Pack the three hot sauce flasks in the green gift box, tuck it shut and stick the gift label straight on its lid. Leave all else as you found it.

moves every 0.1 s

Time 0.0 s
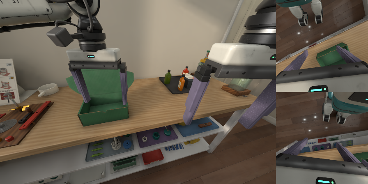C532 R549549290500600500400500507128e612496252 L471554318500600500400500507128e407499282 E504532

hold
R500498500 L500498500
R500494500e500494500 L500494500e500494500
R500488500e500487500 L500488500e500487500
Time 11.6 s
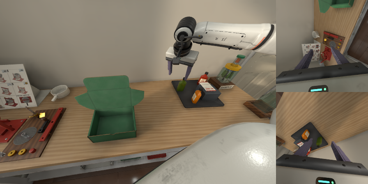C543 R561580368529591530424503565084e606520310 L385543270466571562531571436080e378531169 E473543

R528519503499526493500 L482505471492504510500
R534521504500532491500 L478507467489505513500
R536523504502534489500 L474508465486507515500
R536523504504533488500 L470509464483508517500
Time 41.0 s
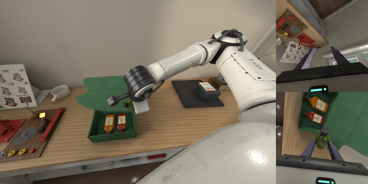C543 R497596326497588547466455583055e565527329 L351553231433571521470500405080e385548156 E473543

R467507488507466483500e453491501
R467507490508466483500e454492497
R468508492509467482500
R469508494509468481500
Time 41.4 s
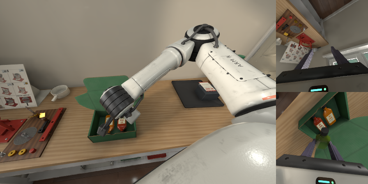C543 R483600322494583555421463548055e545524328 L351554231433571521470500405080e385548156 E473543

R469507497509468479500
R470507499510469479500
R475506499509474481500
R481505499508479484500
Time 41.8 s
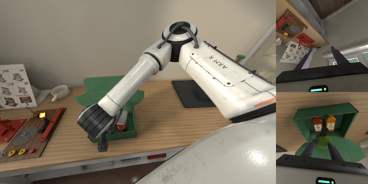C543 R471604321493577563401488504055e528522323 L351554231433571521470500405080e385548156 E473543

R486503500505485489500
R491502501503491493500
R496500500502496497500
R499500500
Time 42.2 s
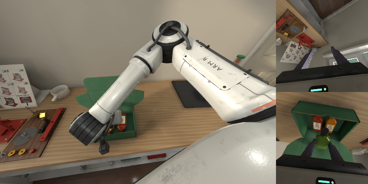C543 R466605321492574567401500488055e522521320 L351554231433571521470500405080e385548156 E473543

R500499500500500500500
hold
hold
hold
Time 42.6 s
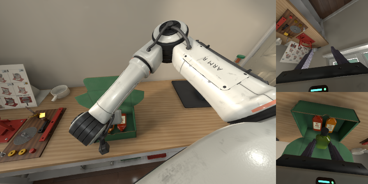C543 R466605321492574567401500488055e522521320 L351554231433571521470500405080e385548156 E473543

R500516503
R499533506
R499542507
R499541505
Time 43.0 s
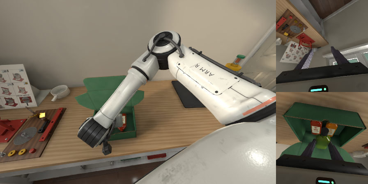C543 R466616323492574567401500488055e520528321 L351554231433571521470500405080e385548156 E473543

R500535502
R500526500499499500510
R501513500499500500505
R500504500
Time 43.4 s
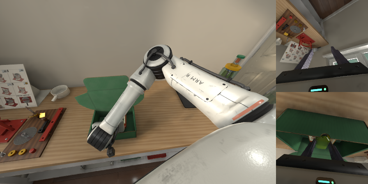C543 R466628324492575566401500488055e518535320 L351554231433571521470500405080e385548156 E473543

R500499500500500500500
hold
hold
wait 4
R500501500
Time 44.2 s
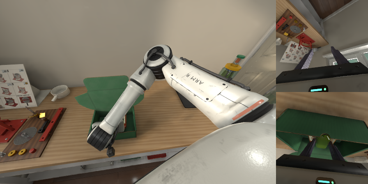C543 R466628324492575566401500487060e518535320 L351554231433571521470500405080e385548156 E473543

hold
R500501500
hold
hold
R501488494 L504491513501499496460
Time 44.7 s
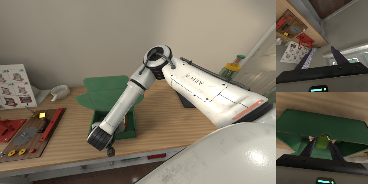C543 R466628324492575566401500488060e518536321 L351553232433571521470500405080e385548156 E473543

R502475488 L509480526502499491460
R502462482 L514470538502498487460
R504454478499501501470 L516465546503497484500
R508452477494506506500 L518463550503496483460
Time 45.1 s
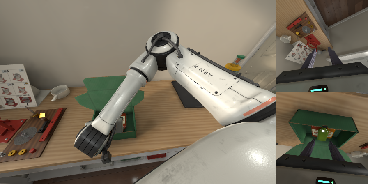C543 R467610315491576565401498489060e518527320 L357540249449583522475510404042e377529172 E473543

R513456480489512512500 L519465551502496483477
R516465486484517515500 L520470554502495484500e506450548
R517474490481520517500 L521477557501493484500e514449545
R518479492479522516500 L521488558501491484500e517458549
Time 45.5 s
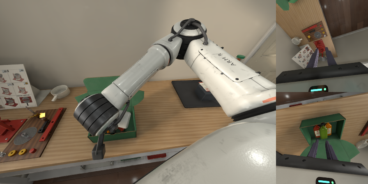C543 R474596309487587548405476518030e534521325 L366529273470594519488516402030e379507194 E473543

R517482493480522514500 L521500559500490485500
R513487495484517510500 L520516557499488487500
R508491497489512507500 L519530553497487490500
R504495498494506503500 L516541546497487493500
